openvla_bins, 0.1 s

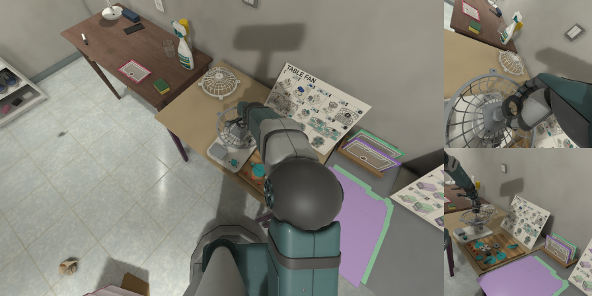R 86 -123 803, 1 42 91, -5 -91 42, 44, tips 15 17 124, 22 77 125, 4 76 125. Base. Head 90 65. Camera 884, 0 -42 -91

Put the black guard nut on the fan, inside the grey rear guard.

128 130 132 128 128 128 79 129 128 128 128 128 128 128 128 128 128 128 128 128 128
